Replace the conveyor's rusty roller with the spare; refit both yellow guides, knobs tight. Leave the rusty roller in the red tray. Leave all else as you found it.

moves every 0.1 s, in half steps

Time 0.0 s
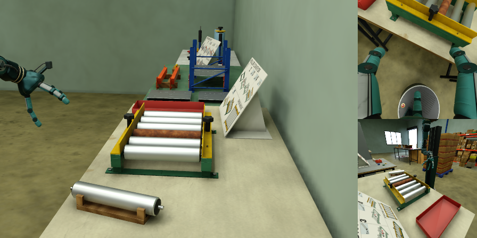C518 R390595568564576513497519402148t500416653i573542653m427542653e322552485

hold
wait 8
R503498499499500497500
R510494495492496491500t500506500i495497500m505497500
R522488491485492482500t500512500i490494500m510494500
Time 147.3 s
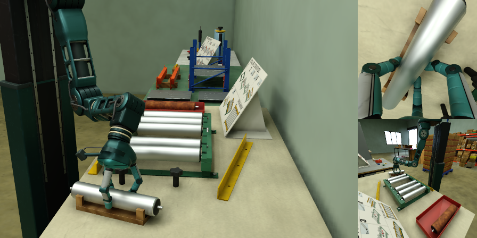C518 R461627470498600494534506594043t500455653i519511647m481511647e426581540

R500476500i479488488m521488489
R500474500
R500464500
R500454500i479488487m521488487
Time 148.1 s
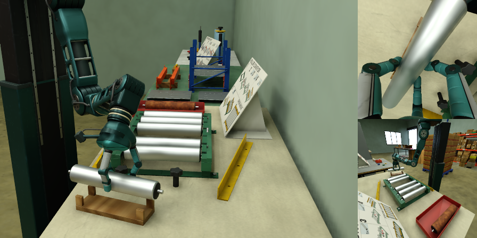C518 R461615470497600494534507594043t500455653i519511647m481511648e428580537

hold
hold
R500492500
R500482500e500486500
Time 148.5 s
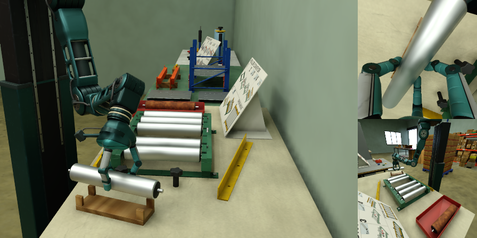C518 R461614469497600494534507594043t500455653i519511647m481511648e428580537

R500468500e500470500
R500454500e500460500
R499444502e501458498
R499446502e501458498
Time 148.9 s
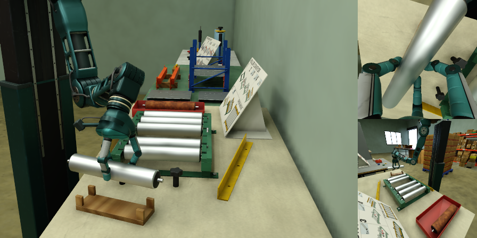C518 R461605469497600494534507594043t500455653i519511647m481511648e429572537

R499454502e500458500
R500456500e500458500
R500454500e500458500
R498454499e500458500
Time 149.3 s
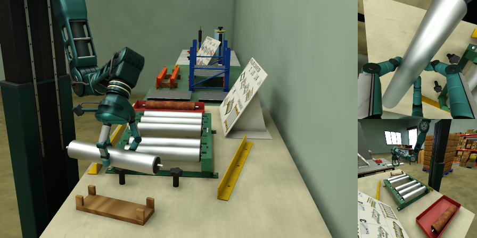C518 R461596469497600494534507594043t500455653i519511647m481511648e429563537

R497454501e499458502
R499456502e499458502
R499456502e499458502
R500462500e499458502
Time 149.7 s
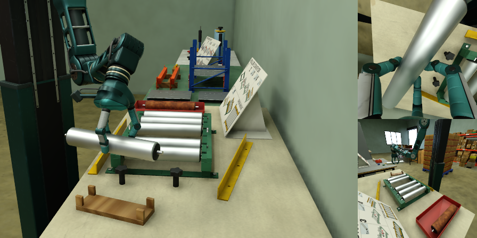C518 R461588469497600494534507594043t500455653i519511647m481511648e429554537

R500476500e497468503
hold
hold
hold
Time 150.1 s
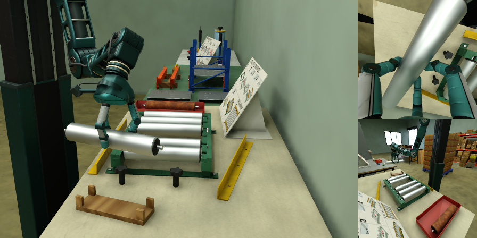C518 R461585469497600494534507594043t500455653i519511647m481511648e428550537

hold
hold
R504498518498498499500
R512502540498496499500
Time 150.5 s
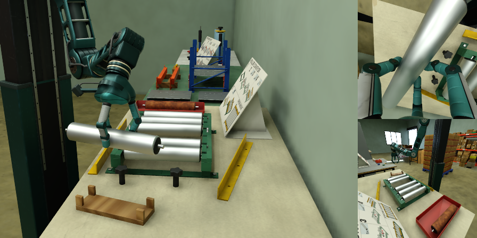C518 R462585472497600494534507594043t500455653i519511647m481511648e428551538

R519510568500494500500
R527514587500494500500
R529516601500492500500
R530516603500492500500
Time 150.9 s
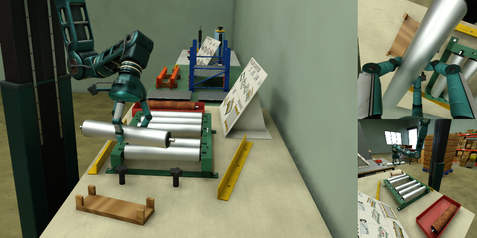C518 R467589490498600493529507596043t500455653i519511647m481511648e424553548

R530518603500492500500
R532518604500490500500
R532518604500490500500
R532518604500492500500
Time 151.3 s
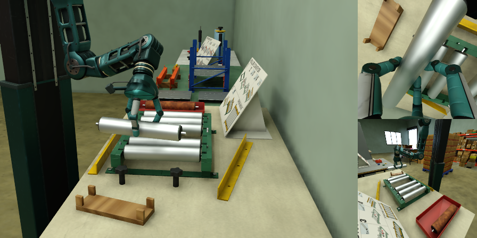C518 R474594512498600492522508597043t500455653i519511647m481511648e420555555

R532518606500492500500
R532518606503492499500
R532518604503492499500
R532518604502492501500
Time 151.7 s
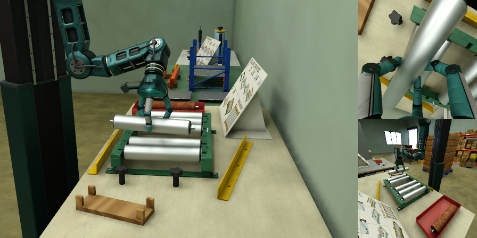C518 R481598535499600492516508598043t500455653i519511647m481511648e419555559

R532518604500492500500
R532518604500492500500
R532520604502492501500
R532520599502492501500
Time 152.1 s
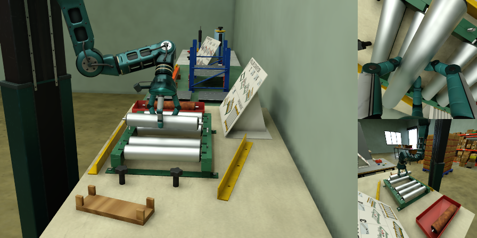C518 R488603556499600492510508599043t500455653i519511647m481511648e425554563

R524524578502494501500
R517530554500496500500
R509532529
R503528510503498499500
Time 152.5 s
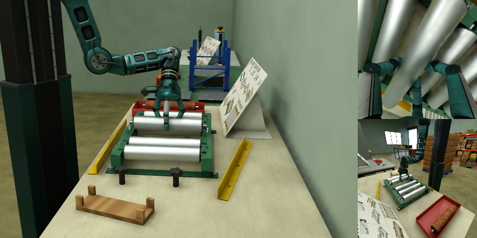C518 R491610566499600492508508599043t500455653i519511647m481511648e431552567

R498518499
R498508499500500500500
R500500500
R500498500
